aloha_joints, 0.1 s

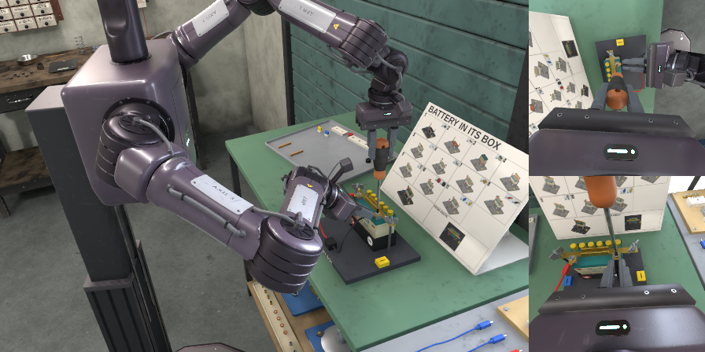R joints 66 37 -97 112 -18 -60 -76, 532 -11 138, 76 21 -62, 27 -96 0, 8. L joints 126 -4 -133 70 -58 48 -102, 564 4 296, 0 1 -100, -100 -6 0, 31. Torso joints 839. Base. Camera 278 -887 814, 1 85 -52, 99 -7 -8
[2.195, -0.077, -2.324, 1.226, -1.012, 0.842, -1.782, 0.28, 1.150, 0.639, -1.699, 1.950, -0.320, -1.052, -1.321, 0.07, 0.839, 0.000, 0.000, 0.000]

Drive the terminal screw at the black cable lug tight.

[2.183, -0.070, -2.313, 1.224, -1.016, 0.831, -1.751, 0.20, 1.149, 0.639, -1.699, 1.950, -0.320, -1.052, -1.320, 0.21, 0.839, 0.000, 0.000, 0.000]
